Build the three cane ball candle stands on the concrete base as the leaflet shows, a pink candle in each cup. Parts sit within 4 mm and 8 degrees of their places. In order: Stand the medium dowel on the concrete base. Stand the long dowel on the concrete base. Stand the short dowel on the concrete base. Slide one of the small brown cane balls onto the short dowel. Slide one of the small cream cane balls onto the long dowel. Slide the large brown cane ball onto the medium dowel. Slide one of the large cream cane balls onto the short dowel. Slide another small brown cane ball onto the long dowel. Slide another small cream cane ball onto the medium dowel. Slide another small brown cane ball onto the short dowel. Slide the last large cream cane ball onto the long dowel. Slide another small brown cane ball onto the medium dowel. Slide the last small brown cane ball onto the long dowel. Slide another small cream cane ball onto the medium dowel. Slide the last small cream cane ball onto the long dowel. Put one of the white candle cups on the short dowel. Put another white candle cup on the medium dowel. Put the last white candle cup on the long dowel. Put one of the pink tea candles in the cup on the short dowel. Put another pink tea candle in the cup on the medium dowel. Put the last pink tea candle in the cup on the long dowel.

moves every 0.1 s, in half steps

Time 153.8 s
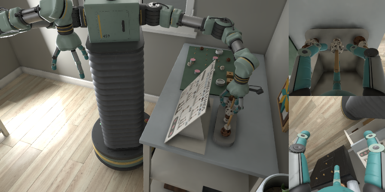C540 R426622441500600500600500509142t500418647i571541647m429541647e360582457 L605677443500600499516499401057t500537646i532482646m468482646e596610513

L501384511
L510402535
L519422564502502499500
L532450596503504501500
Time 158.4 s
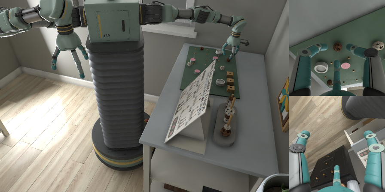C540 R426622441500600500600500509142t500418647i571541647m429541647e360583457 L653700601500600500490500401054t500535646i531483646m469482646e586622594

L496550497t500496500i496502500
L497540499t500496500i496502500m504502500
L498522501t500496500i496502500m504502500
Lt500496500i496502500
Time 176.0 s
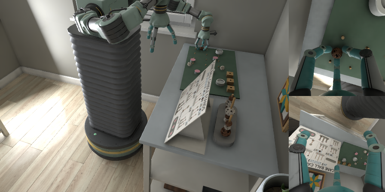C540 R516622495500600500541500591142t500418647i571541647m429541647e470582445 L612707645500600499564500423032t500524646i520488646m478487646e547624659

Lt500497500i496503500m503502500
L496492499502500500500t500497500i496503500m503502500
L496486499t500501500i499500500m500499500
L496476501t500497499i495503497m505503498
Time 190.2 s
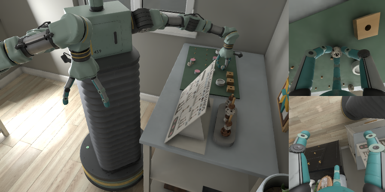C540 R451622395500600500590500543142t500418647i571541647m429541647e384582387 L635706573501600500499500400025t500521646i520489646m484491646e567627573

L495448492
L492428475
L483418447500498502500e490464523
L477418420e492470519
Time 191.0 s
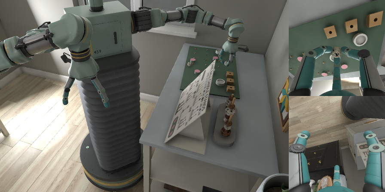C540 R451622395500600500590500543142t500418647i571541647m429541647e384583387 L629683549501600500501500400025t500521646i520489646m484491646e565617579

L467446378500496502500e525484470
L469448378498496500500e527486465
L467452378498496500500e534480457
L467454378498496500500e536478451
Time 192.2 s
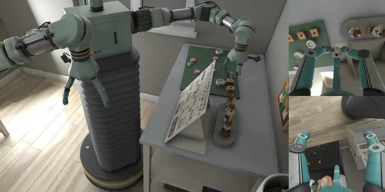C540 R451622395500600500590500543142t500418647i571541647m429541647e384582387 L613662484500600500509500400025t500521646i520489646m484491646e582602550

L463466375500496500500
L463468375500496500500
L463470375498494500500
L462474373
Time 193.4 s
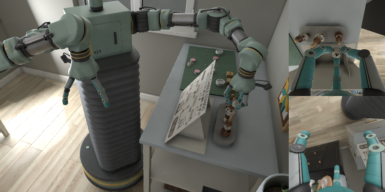C540 R451622394500600500590500543142t500418647i571541647m429541647e384582387 L597658422500600500516500401025t500521646i519489646m484491646e580591492

L492520483
hold
hold
hold
hold
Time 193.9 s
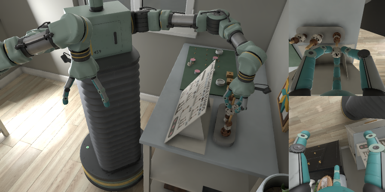C540 R451622395500600500590500543142t500418647i571541647m429541647e384582387 L597660421500600500516500401025t500521646i519489646m484491646e580593490

L494512501
L494526501
L494540503
L496542502
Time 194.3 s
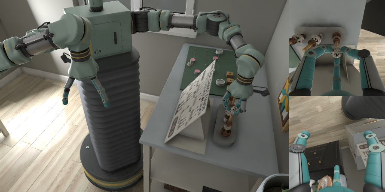C540 R451622395500600500590500543142t500418647i571541647m429541647e384582387 L596664421500600500516500401025t500521646i519489646m484491646e580595489

L496540502
L496538502
L496542502
L496548502
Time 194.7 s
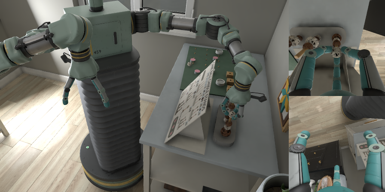C540 R451622395500600500590500543142t500418647i571541647m429541647e384582387 L596671421500600500516500401025t500521646i519489646m484491646e580599489

L496542502
L496530502
L496514502
hold
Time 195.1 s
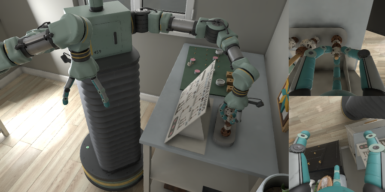C540 R451622395500600500590500543142t500418647i571541647m429541647e384582387 L596678421500600500516500401025t500521646i519489646m484491646e580603488

hold
hold
Lt500495498i493503497m506504497
L498494502t500499500i499500500m501500500
Lt500502500i501499500m499499500
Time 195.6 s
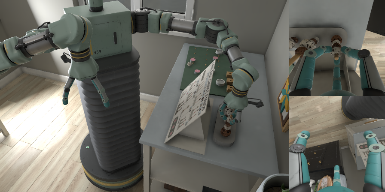C540 R451622395500600500590500543142t500418647i571541647m429541647e384582387 L596678421500600500516500401026t500521646i520488646m483490646e580603488

L498492502t500503500i502499500m498499500
Lt500504500i503499500m497498500
L496490500t500508500i507496500m491495500
L496480500t500512500i511494500m487493500
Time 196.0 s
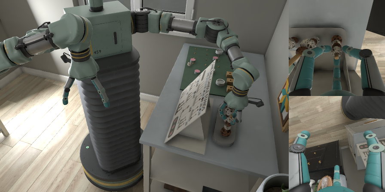C540 R451622395500600500590500543142t500418647i571541647m429541647e384582387 L596677421500600500516500401035t500526646i523486646m480488647e580603489

L498462500i508495500m489494500
L502432500m493496500
L508404499500498500500
L522384494
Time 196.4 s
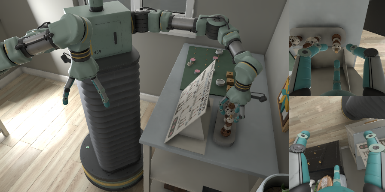C540 R451622395500600500590500543142t500418647i571541647m429541647e384582387 L597668420500600500516500401055t500536646i531482646m469482647e580598489

L533378489500496500500
L537386487
L535400487500496500500
L525426492
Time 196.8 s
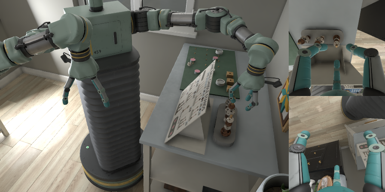C540 R451622395500600500590500543142t500418647i571541647m429541647e384582387 L603649418500600499518499402056t500536646i531482646m469482647e577588485

L516450495
L506472499
hold
hold
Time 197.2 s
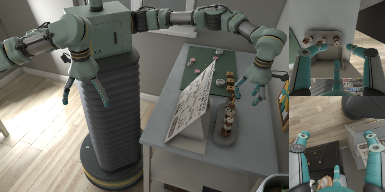C540 R451622395500600500590500543142t500418647i571541647m429541647e384582387 L605643417500600500519500402056t500536646i531482646m469482647e575585482

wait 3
L496498502
hold
hold
B499500503
B494500511
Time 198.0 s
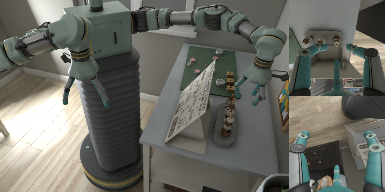C540 R451622395500600500590500543142t500418647i571541647m429541647e384582387 L606643418500600500519500402056t500536646i531482646m469482647e575585483

L496498504 B488500523
L497496508500500500500 B481500536
B476500548
B470500558
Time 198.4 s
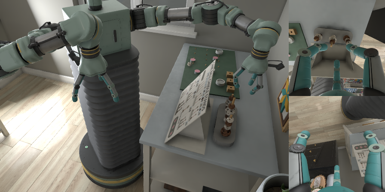C540 R459622402500600500586500551142t500418647i571541647m429541647e393582388 L610643440500600500528500404056t500536646i531482646m469482647e574585502

B466500566
B463499572
B461498577
B459498579
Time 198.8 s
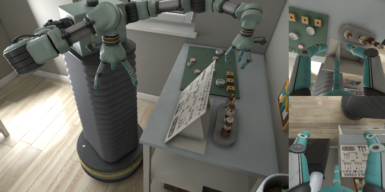C540 R473622422500600500573500568142t500418647i571541647m429541647e411582394 L614643490500600500548500412056t500536646i531482646m469482647e565585542

B459499580
B460499578
B462499574
B465499567
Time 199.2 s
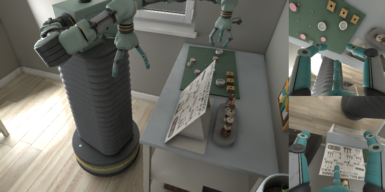C540 R483621446500600500556500583142t500418647i571541647m429541647e429582405 L604643544500600500566500425056t500536646i531482646m469482647e545585583

B470499559
B475500550
B480500539
B486500527
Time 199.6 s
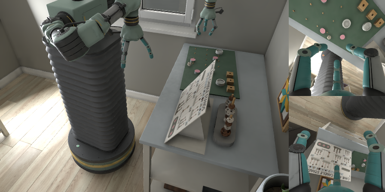C540 R486621461500600500544500590142t500418647i571541647m429541647e439582414 L593643575500600500576500435056t500536646i531482646m469482647e528585607

B493500514
hold
hold
hold
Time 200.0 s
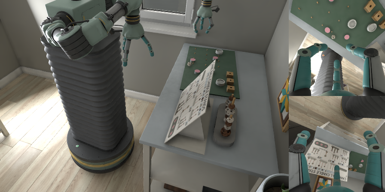C540 R487622465500600500541500591142t500418647i571541647m429541647e441582416 L590643582500600500578500438056t500536646i531482646m469482647e525585611

hold
hold
E496500
E478496
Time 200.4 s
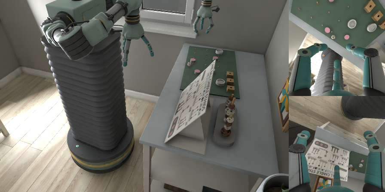C540 R487622465500600500541500591142t500418647i571541647m429541647e441582415 L590643582500600500578500438056t500536646i531482646m469482647e524585612

L497498498 E448490
R499500497 E416483
E396479
E396479
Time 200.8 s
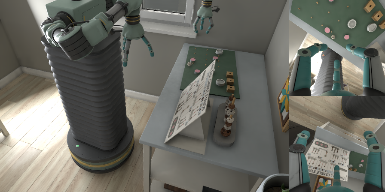C540 R487622465500600500541500591142t500418647i571541647m429541647e441582415 L590643582500600500578500438056t500536646i531482646m469482647e524585611

E417483
hold
hold
hold
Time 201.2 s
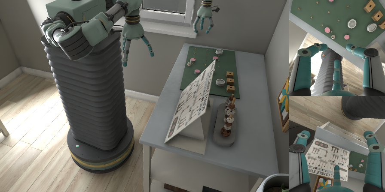C540 R487622465500600500541500591142t500418647i571541647m429541647e441582415 L589643582500600500578500438056t500536646i531482646m469482647e524585612

hold
hold
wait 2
L492510500
L490526502
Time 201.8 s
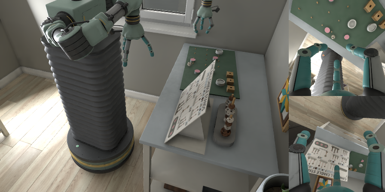C540 R487622465500600500541500591142t500418647i571541647m429541647e441582415 L589643582500600500578500438056t500536646i531482646m469482647e524585612

L484558505
L478584507500498500500
L472606509500496500500
L470616509
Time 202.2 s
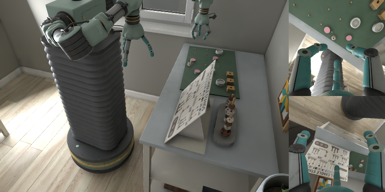C540 R487622465500600500541500591142t500418647i571541647m429541647e441582415 L587654583500600500578500438056t500536646i531482646m469482647e524592617

L467620511500494500500
L467622511
L468622509500494500500
L470620509
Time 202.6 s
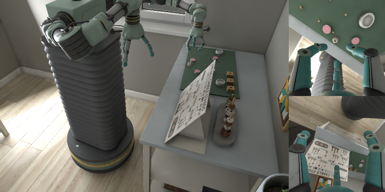C540 R487622465500600500541500591142t500418647i571541647m429541647e441582415 L582678585500600501581501441056t500536646i531482646m469482647e523603622

L476608507
L484592505498498498500
L490566502
L494544500
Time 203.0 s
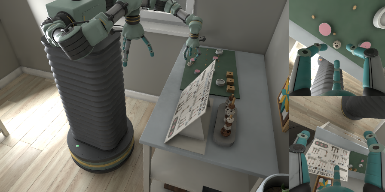C540 R487622465500600500541500591142t500418647i571541647m429541647e441582415 L579696586500600500581500442056t500536646i531482646m469482647e523613622

L496520500
hold
L496498500
hold
hold
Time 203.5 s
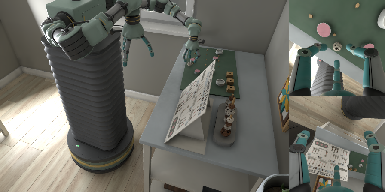C540 R487622465500600500541500591142t500418647i571541647m429541647e441582415 L579699586500600500581500442056t500536646i531482646m469482647e522614622

hold
hold
hold
L498494500
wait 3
L498520498t500496500i497502500m504502500
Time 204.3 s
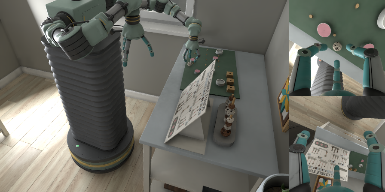C540 R487622465500600500541500591142t500418647i571541647m429541647e441582415 L579698586500600500581500442056t500536646i531482646m469482647e522614622

L498542498i496503500m505503500
L498552498t500496500
L498542498t500496500i496502500m505503500
L498522500t500496500i496502500m505503500
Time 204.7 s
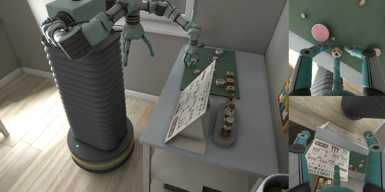C540 R487622465500600500541500591142t500418647i571541647m429541647e441582415 L579707586500600500581500442044t500531646i527484646m474485647e523619619

L496508500t500496500i496502500
Lt500496500i496502500m505503500
Lt500496500i496502500m505503500
Lt500496500i496502500m505503500
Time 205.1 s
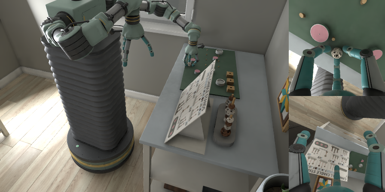C540 R487622465500600500541500591142t500418647i571541647m429541647e441582415 L579707586500600500581500442033t500526646i522487646m480488647e523620619

Lt500496500i496503500m505503500
Lt500496500i496503500m505503500
Lt500496500i496503500m505503500
L498492500t500498499i497502498m504502498
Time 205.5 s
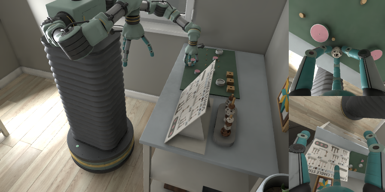C540 R487622465500600500541500591142t500418647i571541647m429541647e441582415 L579707586500600500581500442027t500523647i520489647m483490648e523620619

L498488500t500494497i491505496m509505495
L498476500t500490495i486508493m514508492
L496460500
L500430500500502500500
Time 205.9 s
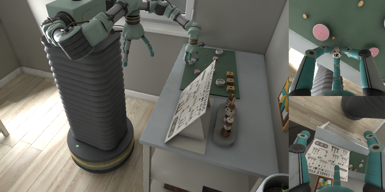C540 R487622465500600500541500591142t500418647i571541647m429541647e441582415 L579703586500600500581500442025t500522646i519489646m485491646e523618620

L502402498m512508493
L508380496500508500500
L512368497502512500500
L516364497502516500500
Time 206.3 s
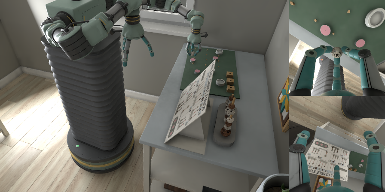C540 R487622465500600500541500591142t500418647i571541647m429541647e441582415 L581683586501600500578500438025t500522646i519489646m485491646e523608623

L520364495500516502500
L520366495500516502500
L520366495500516500500
L518378495500514500500
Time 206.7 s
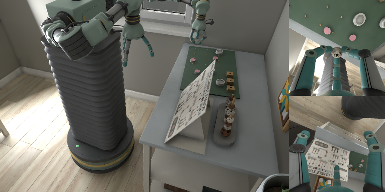C540 R487622465500600500541500591142t500418647i571541647m429541647e441582415 L585661585500600500572500431025t500522646i519489646m485491646e523596620

L514392495500510500500
L508420496500506500500
L504446498
L500472500
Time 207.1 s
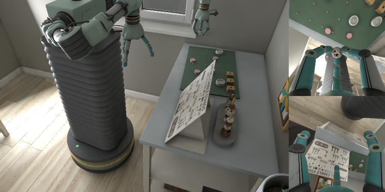C540 R487622465500600500541500591142t500418647i571541647m429541647e441582415 L587648585500600500569500428025t500522646i519490646m485491646e524588617

L498486500502500500500
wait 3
Lm511507494
hold
L496498500
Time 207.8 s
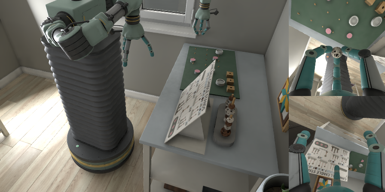C540 R487622465500600500541500591142t500418647i571541647m429541647e441582415 L588647585500600500569500428025t500522646i519489646m485491646e524587616

hold
hold
L496498500 B502499498
B508497490
B516494478
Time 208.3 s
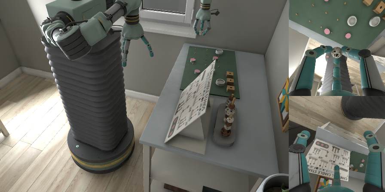C540 R486621463500600500543500590142t500418647i571541647m429541647e441582414 L589647581500600500568500427025t500522646i519489646m485491646e525587614

B524491466
B532487456
B539484447
B544481440
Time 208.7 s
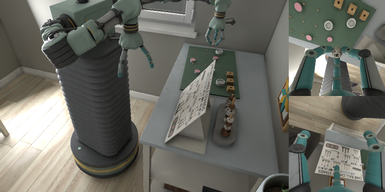C540 R486622444500600500553500585142t500418647i571541647m429541647e434583401 L602648550500600500559500420025t500522646i519489646m485491646e542588588

B546480436
B548479434
B548479433
B546480435
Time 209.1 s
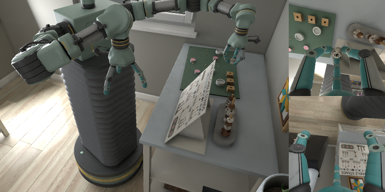C540 R478622410500600500570500572142t500418647i571541647m429541647e420582382 L614647489500600500541500409025t500522646i519490646m485491646e562587546

B543482440
B539484446
Li486507493m510508494 B533486455
L493496505 B525490465
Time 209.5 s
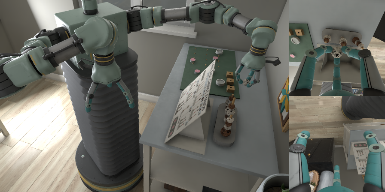C540 R469622388500600500579500561142t500418647i571541647m429541647e406582368 L614648446500600501527501404025t500522646i519489646m484491646e572587508

B517493476
B509497487
hold
hold
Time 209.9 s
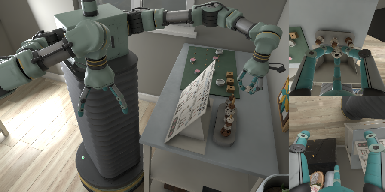C540 R466622384500600500581500558142t500418647i571541647m429541647e401582365 L613647437500600500524500403025t500522646i518489646m484492646e574587497

hold
Lt500490496i488507494m512506494
hold
hold
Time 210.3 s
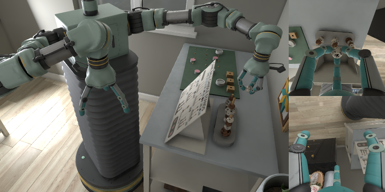C540 R466622385500600500581500558142t500418647i571541647m429541647e402582365 L613647437500600500524500403025t500522646i518489646m484491646e574587497

hold
hold
L487502509500502500500
L476508515500504500500
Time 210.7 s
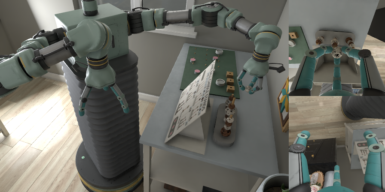C540 R466622385500600500581500558142t500418647i571541647m429541647e402582365 L613648438500600500523500403025t500522646i518489646m484491646e574587497

L459516526500510500500
L451522532498512501500
L457524529498512501500
L472522519i489508494
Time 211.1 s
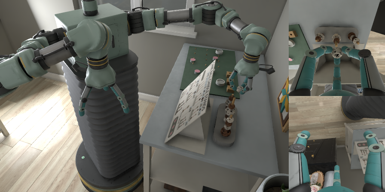C540 R466622385500600500581500558142t500418647i571541647m429541647e402582365 L606651442500600500518500402025t500522646i518489646m484491646e576589506

L485512510
hold
L496498500
hold
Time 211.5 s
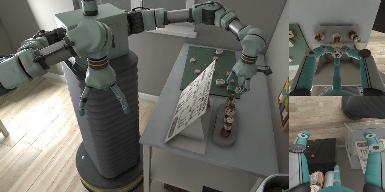C540 R466622384500600500581500558142t500418647i571541647m429541647e402582365 L605653443500600500516500401025t500522646i519490646m484491646e576590508

hold
R496498502
hold
hold
L497496499
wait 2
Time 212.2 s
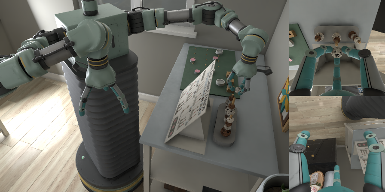C540 R466622385500600500581500558142t500418647i571541647m429541647e402582365 L605653443500600500516500401025t500522646i519490646m484491646e576590508

hold
L495512503
L496528505i488507494m510507495
L496540505
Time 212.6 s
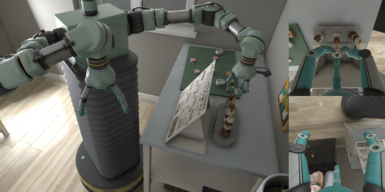C540 R466622385500600500581500558142t500418647i571541647m429541647e402582365 L605655443500600500516500401025t500522646i519490646m484491646e577591508

L497544504
L496540502
L496538502
L496542502
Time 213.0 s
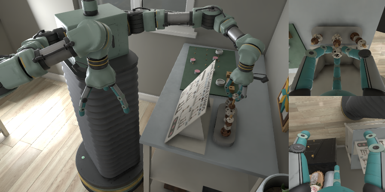C540 R466622384500600500581500558142t500418647i571541647m429541647e402582365 L605664443500600500516500401025t500522646i519490646m484491646e577595508

L495548503
L494542501
L496530500
L496514500
